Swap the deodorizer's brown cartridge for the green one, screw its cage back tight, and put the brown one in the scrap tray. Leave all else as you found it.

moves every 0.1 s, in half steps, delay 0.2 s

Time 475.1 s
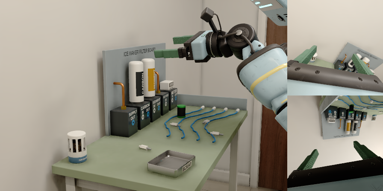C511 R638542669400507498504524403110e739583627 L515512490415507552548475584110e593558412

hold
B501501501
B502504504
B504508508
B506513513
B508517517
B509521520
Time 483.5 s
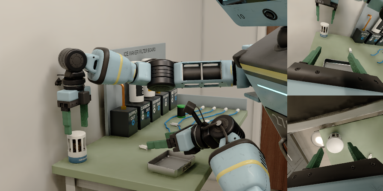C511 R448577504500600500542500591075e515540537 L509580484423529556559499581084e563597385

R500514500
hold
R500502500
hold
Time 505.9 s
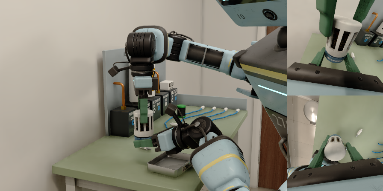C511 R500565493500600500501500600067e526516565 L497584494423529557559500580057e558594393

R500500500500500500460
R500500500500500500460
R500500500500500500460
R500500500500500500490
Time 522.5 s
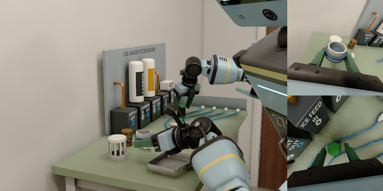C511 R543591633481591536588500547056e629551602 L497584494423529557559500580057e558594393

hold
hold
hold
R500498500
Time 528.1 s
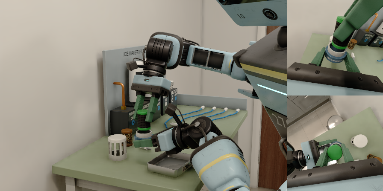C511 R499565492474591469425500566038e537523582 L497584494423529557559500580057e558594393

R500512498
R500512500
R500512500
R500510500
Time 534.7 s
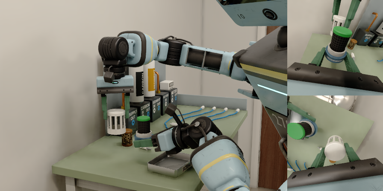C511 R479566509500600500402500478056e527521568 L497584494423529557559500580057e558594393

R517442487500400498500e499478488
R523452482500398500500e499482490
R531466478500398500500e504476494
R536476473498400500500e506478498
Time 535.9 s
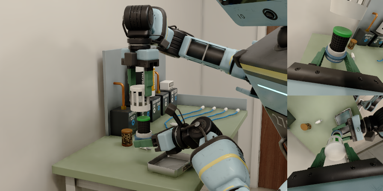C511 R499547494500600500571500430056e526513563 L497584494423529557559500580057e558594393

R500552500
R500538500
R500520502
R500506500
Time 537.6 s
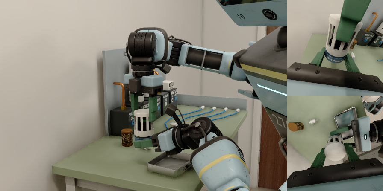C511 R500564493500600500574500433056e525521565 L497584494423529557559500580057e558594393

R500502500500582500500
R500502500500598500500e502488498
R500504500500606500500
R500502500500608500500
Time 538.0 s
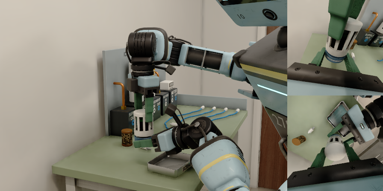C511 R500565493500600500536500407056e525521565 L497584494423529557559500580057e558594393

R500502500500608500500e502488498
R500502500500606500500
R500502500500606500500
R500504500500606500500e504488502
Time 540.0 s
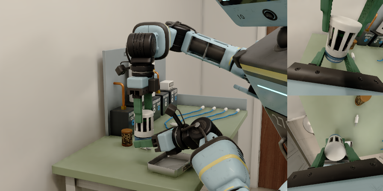C511 R500565493500600500550500586056e529507565 L497584494423529557560500580057e558594393

R500502502502606500500
R502504500502600500511
R502504500502562500500
R500500500500522502500
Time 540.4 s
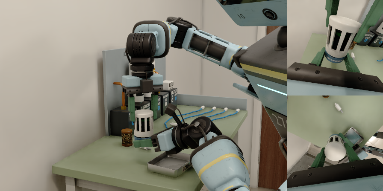C511 R500565493500600500597500524056e530503564 L497584494423529557559500580057e558594393

hold
R500500502500500500500
R500500500
hold
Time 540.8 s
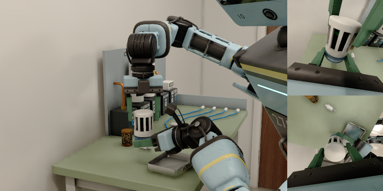C511 R500565493500600500600500506067e531503564 L497584494423529557559500581057e558594393

hold
hold
R500500500500454500500e500502500
R500500500500408500500
R500500500500392500500
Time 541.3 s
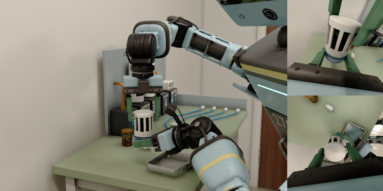C511 R500565493500600500599500510067e531503564 L497584494423529557559500580057e558594393

R500500500500392500500e494516504
R500500500500390500500
R502500500500390498500e496514504
R500502500500392498500
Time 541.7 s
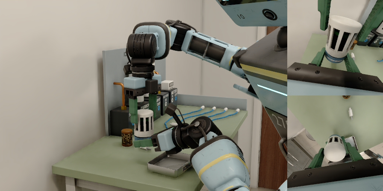C511 R500565493499600500561500579067e530506564 L497584494423529557559500580057e558594393

R500500500500392500500e496514502
R500500500498392500500
R500500500500392498500e496514502
R500500500500392500500
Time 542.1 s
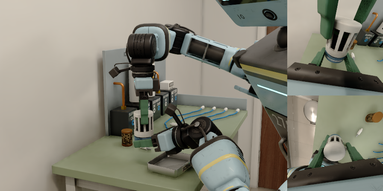C511 R500565493500600500483500599067e529509565 L497584494423529557559500580057e558594393

R500500498500390500500e496512500
R500500500500390500500
R500500500500392500500e496510498
R500500500500392500500
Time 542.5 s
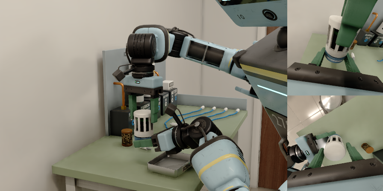C511 R500565493500600500416500554067e528513565 L497584494423529557559500580057e558594393

R500500500500390500500e498510502
R502502500500392498500
R500500500500392498500
R500500500498390500500e498512502
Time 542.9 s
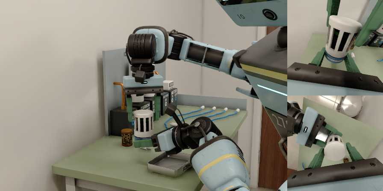C511 R500566493500600500403500475067e527515565 L497584494423529557559500580057e558594393

R500500500498398500500
R500498500500438500500
R500500500500478500500
hold
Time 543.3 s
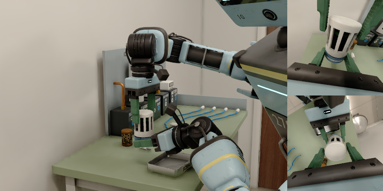C511 R500565493500600500446500416067e526518566 L497584494423529557559500580057e558594393

R500500500500500500460
R500500500500500500460
R500500500500502500460
R500500500500502500490
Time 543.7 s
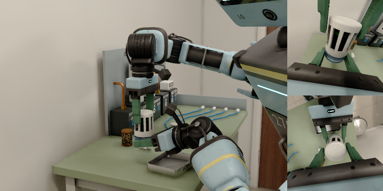C511 R500565493500600500450500413058e526519565 L497584494423529557559500580057e558594393

R500500500500500500490
R502500500500500500490
hold
hold
hold
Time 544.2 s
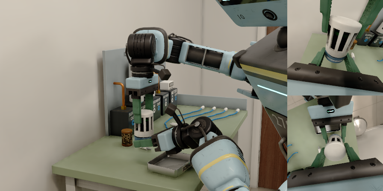C511 R500565493500600500450500414056e526519565 L497584494423529557559500580057e558594393

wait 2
R500500500502546500500e502490500
R500500500502592500500
R500500500500608500500e504484500
R500500502500608500500
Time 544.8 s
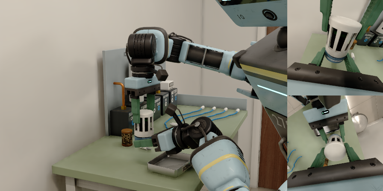C511 R500565493500600500431500428056e526518565 L497584494423529557560500580057e558594393

R502500502502608500500
R500502500502608500500e502488498
R500500500500610500500
R500500500500610500500e504486500
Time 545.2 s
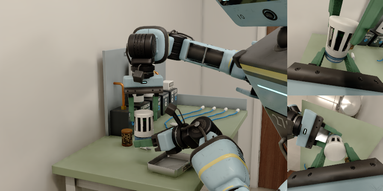C511 R500566493500600500400500501056e527515566 L497584494423529557560500580057e558594393

R500500502500608500500
R500500500500608500500e506484502
R500500500500610500500
R500500500500610500500
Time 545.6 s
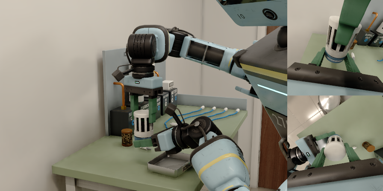C511 R500566493500600500433500574056e528513565 L497584494423529557560500580057e558594393

R500500500500610500500e506482500
R500500502500608500500
R500500500500608500500
R500500500500610500500e506482498
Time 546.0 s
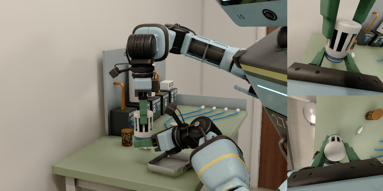C511 R500566493500600500509500600056e529509565 L497584494423529557560501580057e558594393

R500500502500610502500
R500500502500608502500
R500500502500608500500e506484498
R500500500500602500510
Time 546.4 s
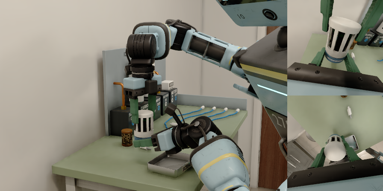C511 R500566493500600500579500561056e530505564 L497584494423529557560501580057e558594393

R500500500500564502500
hold
R500500500500502500500
R500500500500492500500
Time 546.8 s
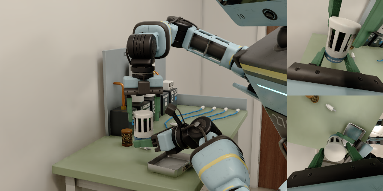C511 R500566493500600500600500506066e531503564 L497584493423529557559500581057e558594393

R500500500500454500500
R500500500500414500500e496512502
R500500500500394500500
R500500500500392500500
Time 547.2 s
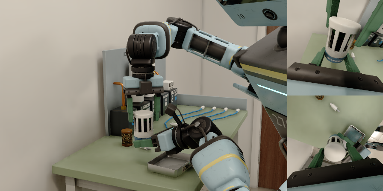C511 R500566493500600500596500529066e530504564 L497584493423529557559500581057e558594393

R500500500500392498500e494516502
R500500500500390498500
R500500500500390500500e496512502
R500500500498392500500
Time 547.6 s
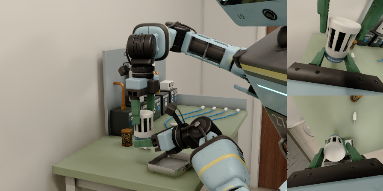C511 R500566493500600500544500590066e529507565 L497584494423529557559500580057e558594393

R500500498498392500500e496516502
R500502500500392500500
R500500500500390500500e496510498
R500500500500390500500
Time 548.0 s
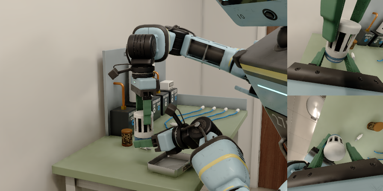C511 R500566493500600499464500593066e528511565 L497584494423529557559500580057e558594393

R502500500500392500500
R502502500500392498500e496514500
R500500500500390500500
R500500500500390500500e498510502
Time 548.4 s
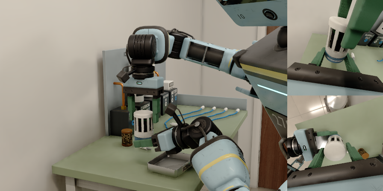C511 R500566493500600500407500537066e527514566 L497584494423529557559500580057e558594393

R500500500500392500500
R500500498500392500500e498506500
R500500498500392500500
R500500500500398500500
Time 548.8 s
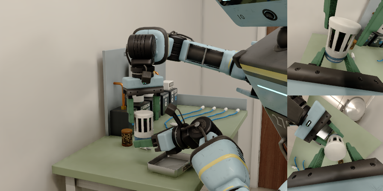C511 R500566493500600500410500456066e527517566 L497584494423529557559500580057e558594393

R500500500500436498500
hold
hold
R500500500500500502460
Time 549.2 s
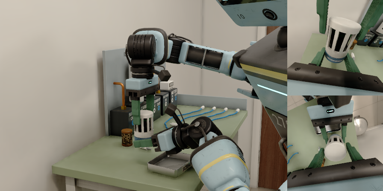C511 R500566493501600500450501413066e526519565 L497584494423529557559500580057e558594393

R500500500500500502460
R500500502500500500460
R500500502500500500490
R500500500500502500490
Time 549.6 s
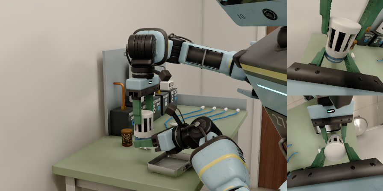C511 R500566493500600500450500413057e526519565 L497584494423529557559500580057e558594393

R500500500500502500490
hold
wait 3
R500500500500540500500e502492500
R500500500500580500500
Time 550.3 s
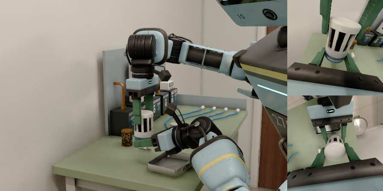C511 R500566493500600500450500414056e526519565 L497584494423529557560500580057e558594393

R502500500500594500500e504486502
R500500500500594500500
R500500500500596500500
R500500500500596500500e504488502
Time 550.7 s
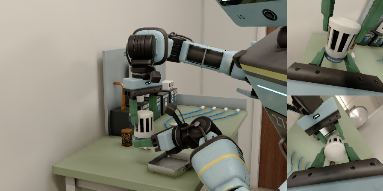C511 R500566493500600500416500446056e526517565 L497584494423529557560500580057e558594393

R500500502500596500500
R502500500500596500500
R500500500500596500500e504488500
R500500500500596500500
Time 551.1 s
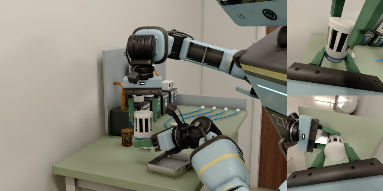C511 R500566493500600500401500516056e527515565 L497584494423529557560501580057e558594393

R500500500500596500500
R500500502500596500500e504488500
R500500502500594500500
R500500500500594502500
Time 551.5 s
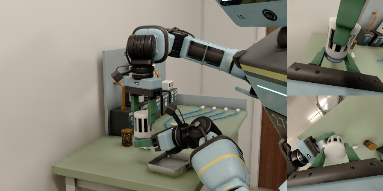C511 R500566493500600500437500577056e528513565 L497584494423529557560501580057e558594393

R500500500500586502500e504488500
R500500500500576500500
R500500502500564500500
R500500502500552500500
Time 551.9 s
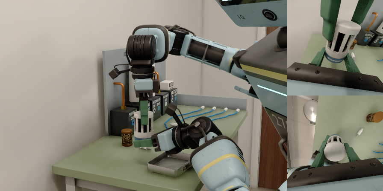C511 R500566493500600500501500600056e528510565 L497584494423529557560501580057e558594393

R500500500500540502500e504488500
R500500500500534502500
R500500500500534500500
R500500502500534500500
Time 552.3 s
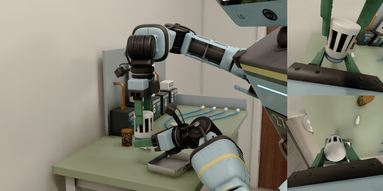C511 R500566493500600500540500592056e529508565 L497584494423529557560501580057e558594393

R500498500500534502500
R500500500500534502500
R500500500500526500500
R500500500500494500500 L500500500500498500500
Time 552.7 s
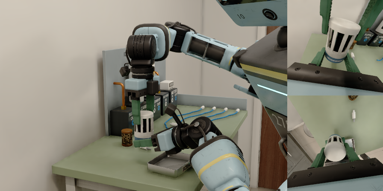C511 R500566493500600500560500580056e529507565 L497584494424529558561501580057e558594392

hold
hold
hold
hold
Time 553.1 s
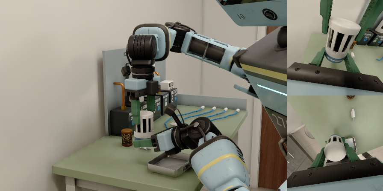C511 R500567493500600500562500578056e529508565 L497584494424529558561501579057e558594392

L500498500500500500519
hold
L500500500500502500500
hold
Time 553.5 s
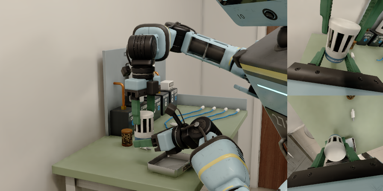C511 R500566493500600500562500579056e529508565 L497584494424529558560500580066e558594392

hold
hold
L519500489500500500504
R496498500500498500500 L538500469500500500513
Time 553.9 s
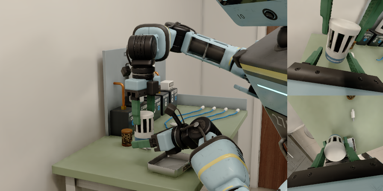C511 R500567493500600500561500579056e529508565 L497584494424529558561500579076e558593392

R478498504500496500500 L550498444
R455500509500494500500 L551494424500500500511
R425502515500492500500e489508485 L541492405
R403502521500488500500e484508475 L531488394500500500508
